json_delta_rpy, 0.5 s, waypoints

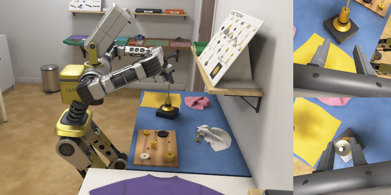R 447 130 222, 40 30 -87, 60 -80 0, 30. L 400 274 174, 23 -73 -64, -96 -29 0, 47. Base. Camera 284 -1310 751, 2 91 -41, 100 -1 2

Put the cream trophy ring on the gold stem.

{"right": {"position": {"x": 0.1, "y": 0.1, "z": -13.8}, "grip": 0.21}}
